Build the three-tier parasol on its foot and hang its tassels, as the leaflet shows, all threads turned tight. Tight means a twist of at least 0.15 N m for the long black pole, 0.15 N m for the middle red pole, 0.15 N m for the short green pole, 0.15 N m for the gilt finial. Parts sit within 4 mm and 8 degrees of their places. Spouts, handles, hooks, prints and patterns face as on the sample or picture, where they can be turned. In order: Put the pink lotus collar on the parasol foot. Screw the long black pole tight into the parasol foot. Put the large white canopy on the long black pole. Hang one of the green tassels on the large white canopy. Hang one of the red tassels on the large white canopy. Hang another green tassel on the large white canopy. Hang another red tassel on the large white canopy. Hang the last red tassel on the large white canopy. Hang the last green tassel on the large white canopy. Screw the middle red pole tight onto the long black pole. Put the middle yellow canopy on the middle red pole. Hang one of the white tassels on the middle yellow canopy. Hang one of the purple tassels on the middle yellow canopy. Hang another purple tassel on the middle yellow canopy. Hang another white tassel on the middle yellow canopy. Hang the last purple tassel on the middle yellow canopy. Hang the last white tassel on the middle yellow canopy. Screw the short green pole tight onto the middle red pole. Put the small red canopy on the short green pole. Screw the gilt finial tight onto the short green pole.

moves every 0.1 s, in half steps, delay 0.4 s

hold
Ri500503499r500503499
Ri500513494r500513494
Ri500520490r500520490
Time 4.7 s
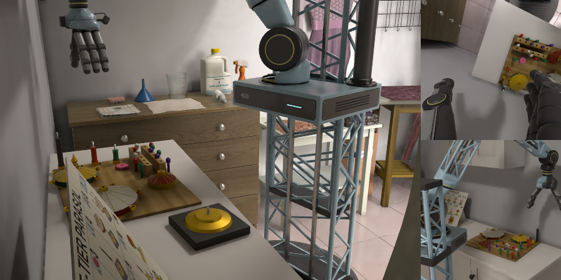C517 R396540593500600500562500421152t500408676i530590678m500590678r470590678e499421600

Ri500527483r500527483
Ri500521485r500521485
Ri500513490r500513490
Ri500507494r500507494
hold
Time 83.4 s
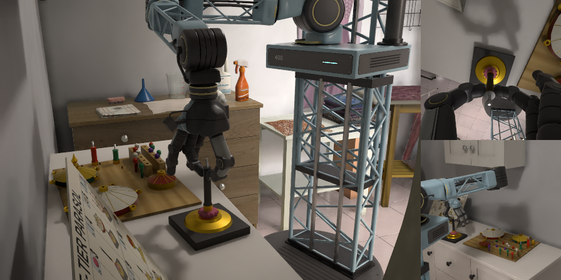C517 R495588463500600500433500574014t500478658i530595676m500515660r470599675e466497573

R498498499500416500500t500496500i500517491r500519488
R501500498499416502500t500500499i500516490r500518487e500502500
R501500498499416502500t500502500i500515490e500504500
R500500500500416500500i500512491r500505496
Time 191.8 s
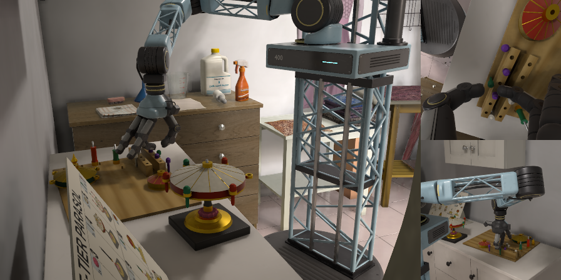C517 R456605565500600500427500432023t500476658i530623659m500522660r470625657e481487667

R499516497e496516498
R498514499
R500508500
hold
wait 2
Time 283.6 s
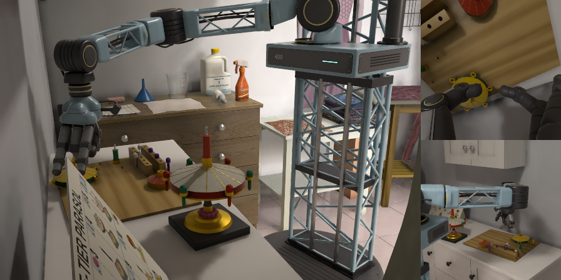C517 R412596518500600500497500400033t500471658i530625657m500527660r470625657e464513619

R478526524500476504500
R493520508501488503500
hold
hold
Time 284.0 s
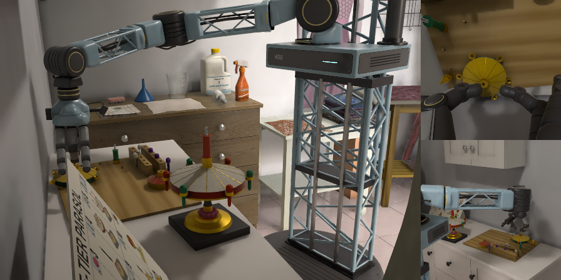C517 R399601532499600500531500405033t500471658i530625657m500527660r470625657e465515625

hold
hold
hold
hold
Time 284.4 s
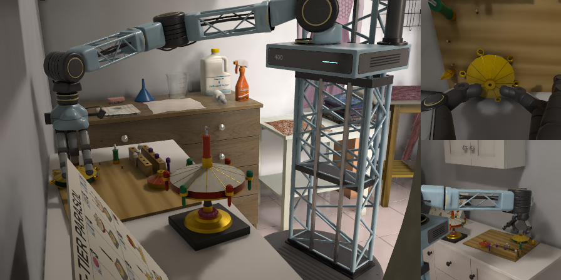C517 R397604534497600500539501408033t500471658i530625657m500527660r470625657e465517627

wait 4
R500510500
R502520501
R502524501
R502518501e501514498
R500512500e504514502
hold
hold
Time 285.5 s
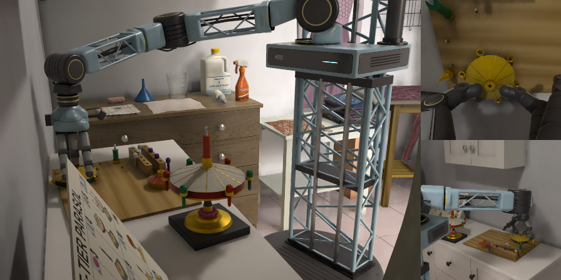C517 R397606534497600500539501408033t500471658i530625657m500527660r470625657e465517627

Rt500503500m500498500
Rt500506500m500495500
Rm500495500
Rt500504500m500495500
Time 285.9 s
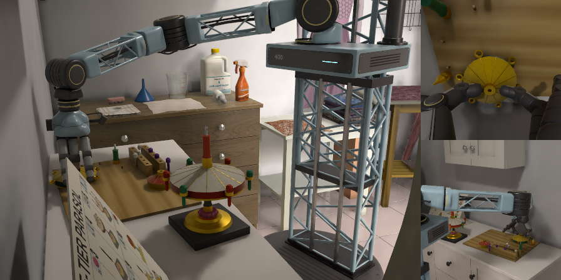C517 R397609534497600499539501408033t500471658i530625657m500527660r470625657e466520627

Rt500503500m500495500
Rm500495500
Rt500499500m500498500
Rt500500498i500498501m500497498r500499501
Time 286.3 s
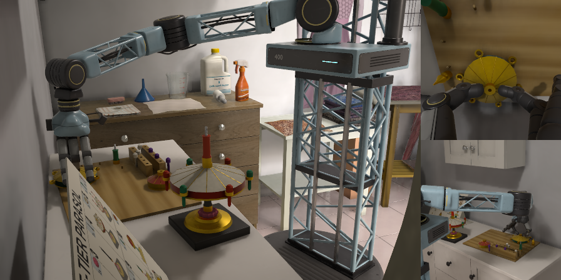C517 R397609534497600499538501408025t500475658i530625657m500523660r470625657e466519627

Rt500501498i500493506r500495504
Rt500503499i500493506m500496498r500493506
Ri500492506r500493506
Ri500492506r500492506
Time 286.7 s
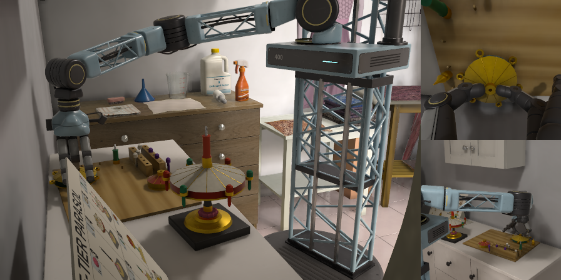C517 R397609534497600499538501408020t500476658i530624657m500519661r470625657e466519627

Ri500492506r500494504
Ri500492505m500496499
R500498500i500495503r500495503
Ri500497502r500494504
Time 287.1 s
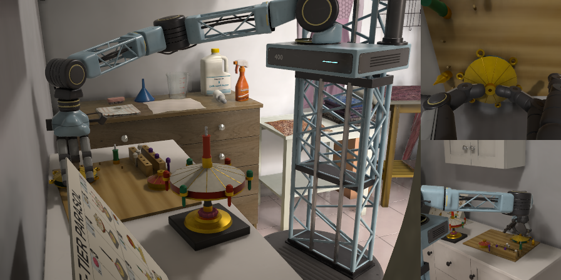C517 R397609534497600499538501408018t500477658i530617663m500518660r470619662e466519627

R500496500
Rt500503499i500498501r500496502
R502482501
R502458501
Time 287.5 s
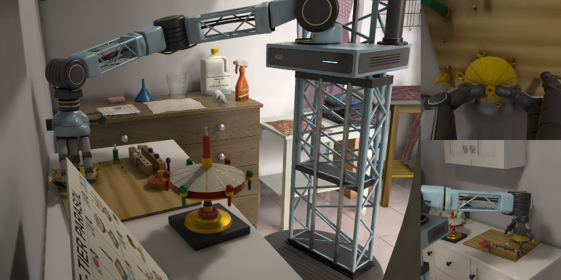C517 R397609534497600500538501408018t500477658i530607670m500518660r470612667e466519627

R512434491501498498500e496466500
R535424473501496494500e496462495
R558428456501494498500e496462498
R575434445497492505500e500468509
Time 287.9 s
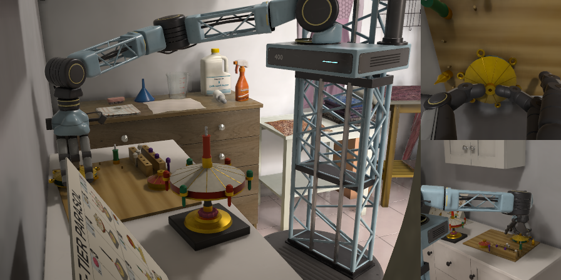C517 R397608534497600500538501408017t500478658i530605671m500518660r470605671e465519627

R579444447492492519500e506474531
R571454454485494533500e511474551
R564462462478494540500e516484563
R568462459478494536500e512486545
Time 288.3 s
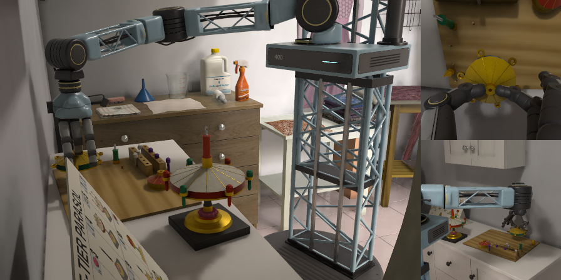C517 R403594529498600500541501409017t500478658i530605671m500518660r470605671e465511627

R575452450486492522500e501478514
R582448442494492506500e493476480
R582440438501492498500e489468458
R584442439504492493500e487464445
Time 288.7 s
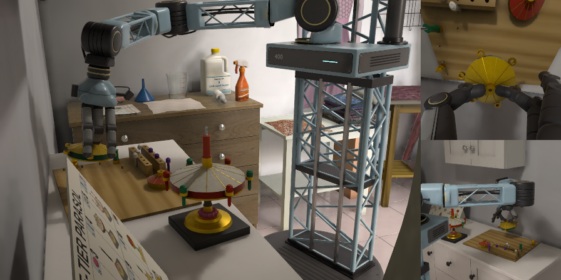C517 R417584520478597491545502411017t500478658i530605671m500518660r470605671e467506636

R585444437507490488500e486464433
R580440437509490484500e487462427
R582444438511492481500e489464419
R582444438512492482500e491468416
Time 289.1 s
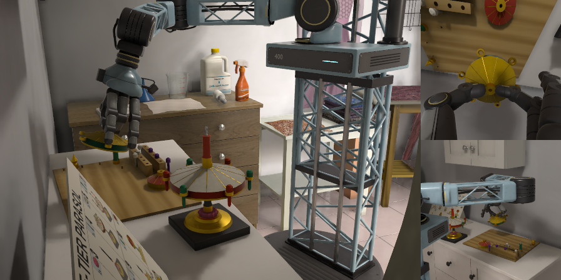C517 R435572507470594484550501413017t500478658i530605671m500518660r470605671e465499631

R582442438510492485500e495466413
R582442438506492489500e498466419
R582442438504492493500e501468428
R585448437504492493500e504472418
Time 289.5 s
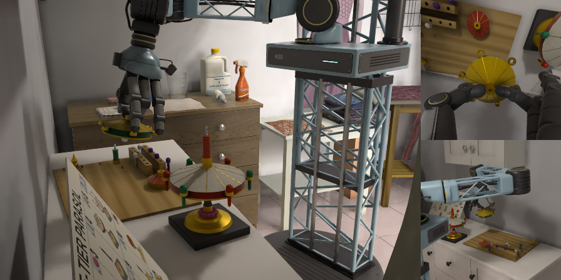C517 R450562496479597487555501416017t500478658i530605671m500518660r470605671e464493620

R587460433508492489500e506478410
R589474432512492486500e509488400
R593488430513490484500e513498393
R586512435510492485500e513510405
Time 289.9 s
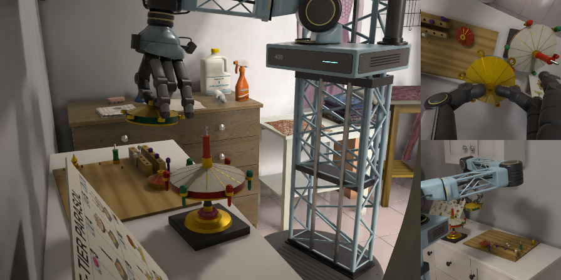C517 R467550483487599491559501419017t500478658i530605671m500518660r470605671e463486604

R569542449507494492500e510526428
R544560469502496496500e504534459
R521556486e500532484
R505538498e497522501
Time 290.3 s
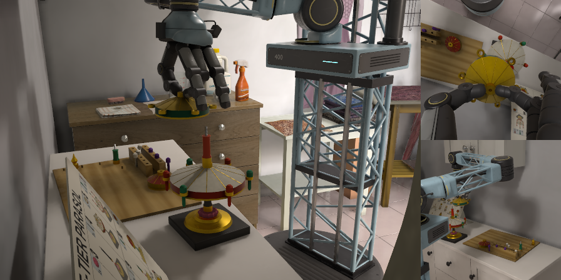C517 R485544470496600498564501423017t500478658i530605671m500518660r470605671e465483584

R500518500m500495498
hold
hold
hold
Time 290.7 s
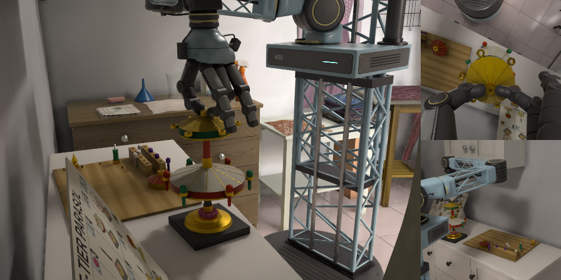C517 R496554462500600501567501425017t500478658i530605671m500518660r470605671e466488573

hold
hold
hold
R502502501500498500500
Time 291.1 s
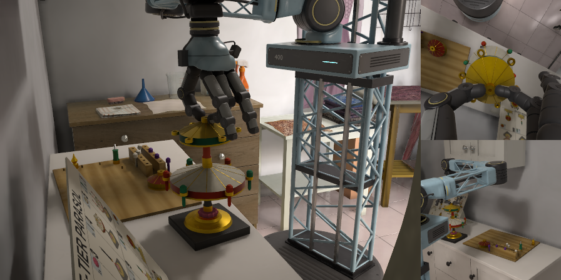C517 R496556462500600501567500425016t500478658i530605671m500517660r470605671e466490574

R501508503500496500500
R499512502500494500500
R499512502
R500512500500498500500
R502512501
R500512500
R500510500e499514497
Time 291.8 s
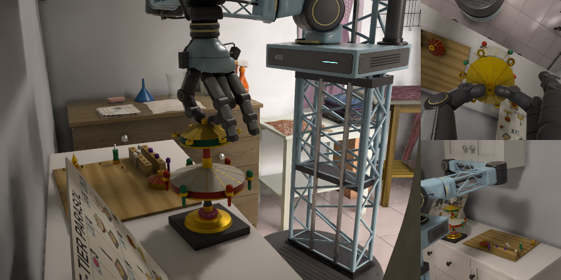C517 R496558462500600501568500427016t500478658i530605671m500517660r470605671e466490574

R500510500e499514497
R500512500
R500512500
R500512500
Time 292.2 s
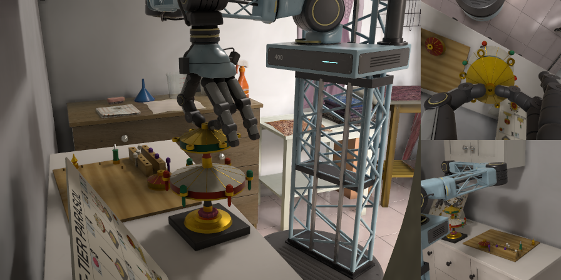C517 R496560463500600501569500428016t500478658i530605671m500517660r470605671e466491574

R500508500
hold
R500500500
hold
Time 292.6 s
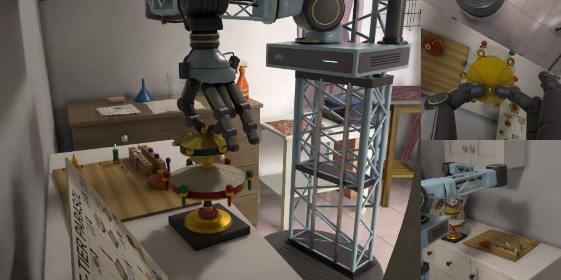C517 R496563462500600501569500428016t500478658i530605671m500517660r470605671e466493574

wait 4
Rt500502499m500497499
R500500500500502500500t500501500m500499500
Rt500499500m500501500
R500500500500500500500
R500500500500498500500t500498500m500501500
Rm500501500
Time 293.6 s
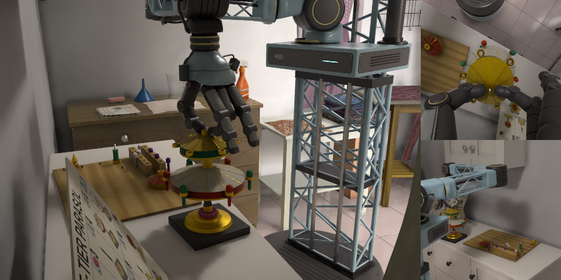C517 R496563462500600501569500428016t500478658i530605671m500517660r470605671e466494574

Rt500496500m500504500
Rt500492500i500507496m500508500r500507496
Rt500494500i500513491r500512492
Rt500497500i500514490r500513491
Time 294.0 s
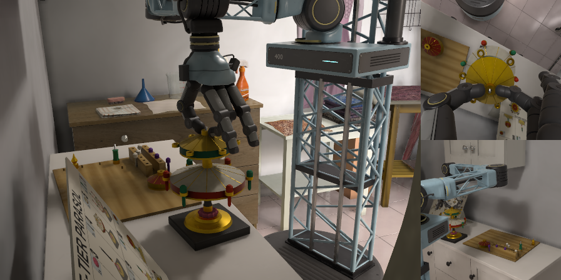C517 R496563462500600501569500428019t500477658i530605671m500519660r470605671e466493574

Ri500511491r500511491
R501500503i500508494r500508494
Rr500505496
Ri500502498
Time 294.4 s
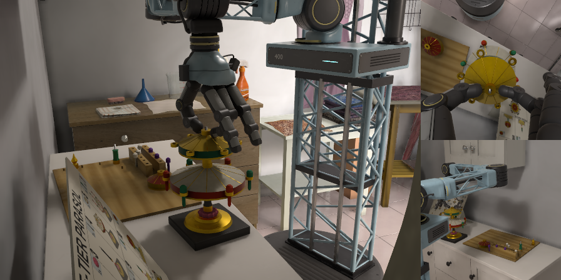C517 R496563462500600501569500428032t500471658i530614665m500526660r470614665e466493574

Rr500501499
Ri500501499
Ri500503497
R500488500i500503497
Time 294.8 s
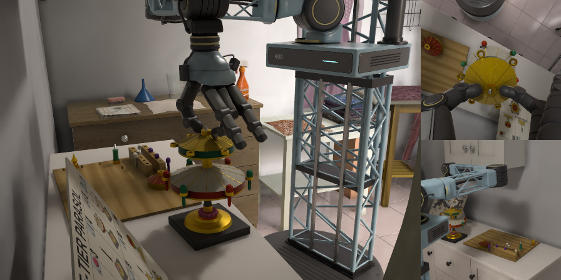C517 R496563463500600501569500428033t500470658i530625657m500527660r470624658e466493574

R500468500i500505496e501484503
R491452513500494500500t500504500i500504496m500496500e499478515
R476452539500486500500t500501500m500498499e493478542
R459466567500478500500t500503499i500499500m500496498r500495504e488484573
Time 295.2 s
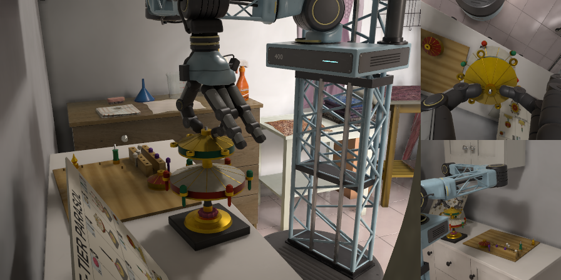C517 R496563463500600501569500428033t500470658i530621661m500527660r470625657e466493574

R449488586500472500500t500502500i500504497m500498500r500501500e485500594
R443508592500470500500t500499500m500499500r500501499e487514600
R442518594500470500500t500501499i500503497m500497499r500497502e490520602
R444524595502470501500t500502500i500504496m500499500r500501499e495518602
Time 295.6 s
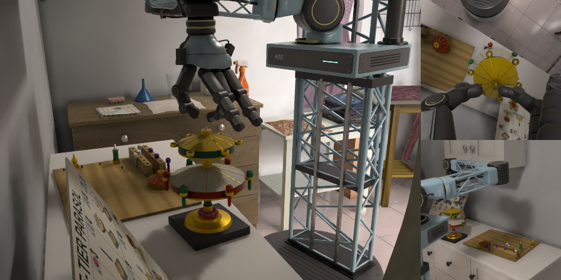C517 R493555467500600500574501432029t500472658i530620661m500524660r470624657e465490578

R445532593503470499500t500501500i500503497m500499500r500501500e499522593
R447542589503470499500t500502500i500501499m500497500r500497503e503524591
R447548585500470500500t500500501i500505495m500501501r500501499e507528592
R450550584499472502500t500502500i500504496m500498500r500499500e509530587
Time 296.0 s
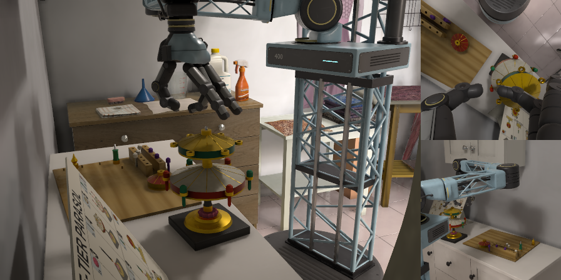C517 R481556486500600500586500449025t500473657i530620661m500522659r470622659e463491598

R450552584502472501500t500501500m500502501r500503497e512530586
R450554584502472501500i500505496e515530581
R450556584502472501500
R451554582500474500500
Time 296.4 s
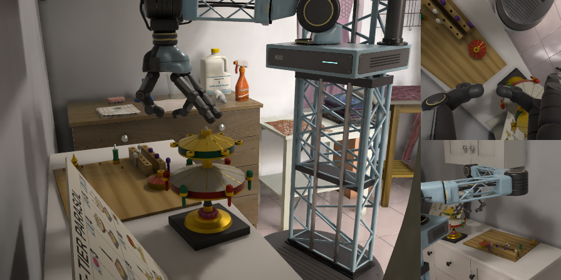C517 R471565504500600500595500469023t500474658i530618662m500521660r470622659e463496617

R451554582500474500500i500504496e523530574
R448554583500472500500e526538573
R450556584499472502500e528532570
R450554584501472503500i500504496e528520565
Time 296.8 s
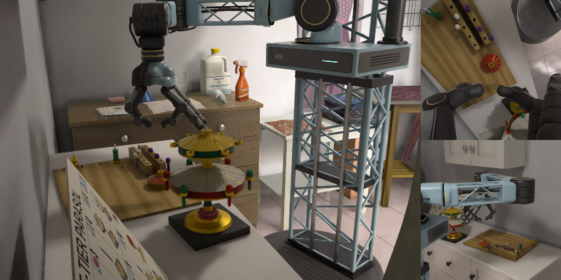C517 R460576521500600500599500489024t500475658i530622660m500522660r470624657e466502634

R452554583501472503500e528518561
R451554581502474501500e528520556
R454552575500478500500e526518548
R464546558500484500500e521518537
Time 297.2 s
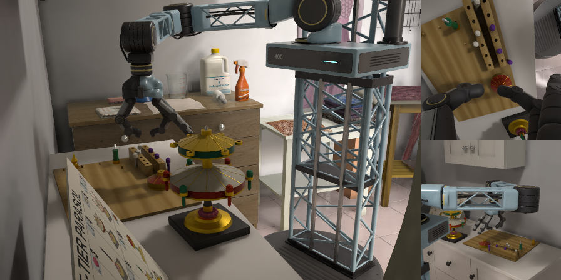C517 R450587538500600500600500509024t500475658i530621660m500522660r470624657e471508650

R479542534500488500500e514520521
R492530514501492503500
hold
hold
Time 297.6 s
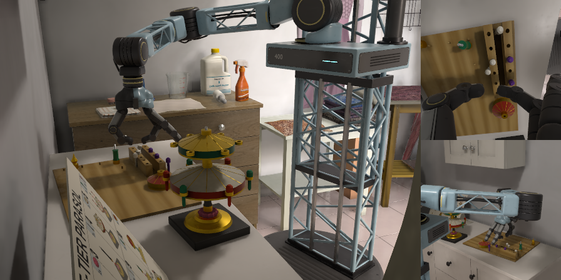C517 R440598554500600500597500526024t500475658i530621660m500522660r470624657e477512661

hold
hold
hold
hold
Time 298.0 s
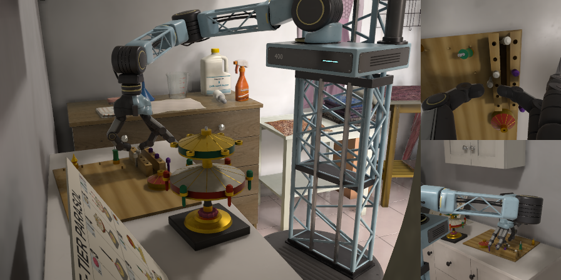C517 R439603557499600500595501531024t500475658i530621660m500522660r470624657e479515664

hold
R499510497
R499518497
R499522497
R500518500e501516498
R500510500
hold
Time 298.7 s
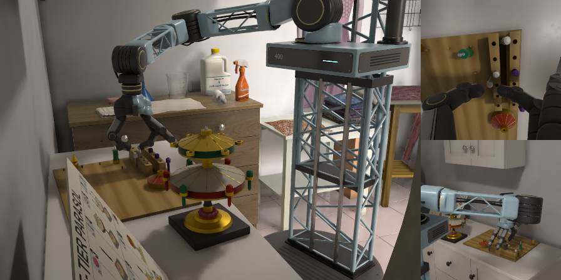C517 R439604557499600500595501530024t500475658i530621660m500522660r470624657e479515664

hold
Rt500504500i500503497m500496500
Rt500505500m500495500
Rm500495500
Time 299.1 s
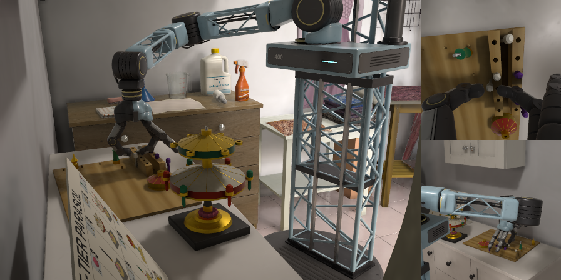C517 R439608557499600500595501530024t500475658i530621660m500522660r470624657e479518663

Rt500504500i500504496m500495500
Rt500503500m500495500
Rt500503500m500495500
Rt500504500m500495500
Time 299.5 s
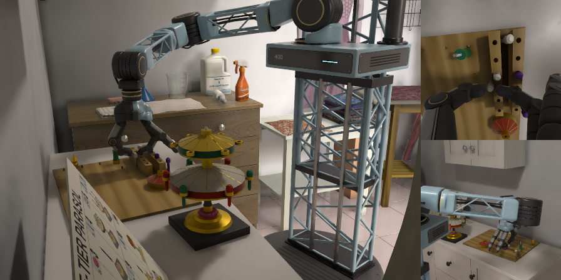C517 R439607557499600500595501530017t500479658i530620661m500518660r470624657e479518663

Rt500504500m500495500
Rt500500499i500504496m500498499r500500501
Rt500501498i500501499m500496497r500496504
R500502500i500498501r500493506
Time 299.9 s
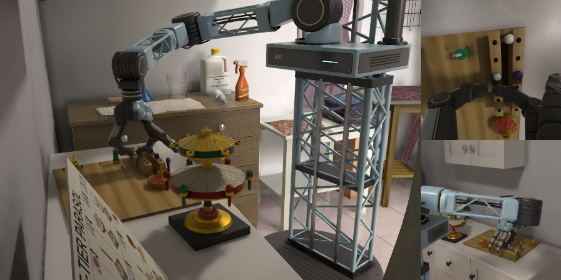C517 R439607557499600500595501530008t500482658i530620661m500513660r470624657e479518663

Rt500504498i500497502m500495498r500493506
Ri500498501r500492506
Ri500501499r500492506
hold
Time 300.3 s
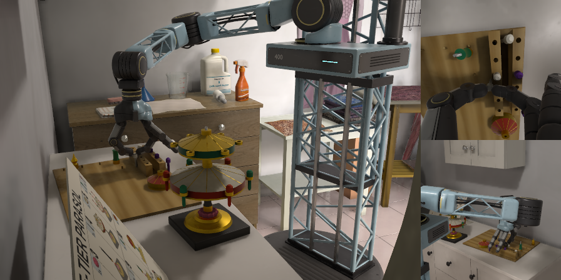C517 R439607557499600500595501530007t500481658i530618663m500512660r470622659e479518663

Ri500504497m500496498r500494504
R500500500
R500496500
R500486500r500497502
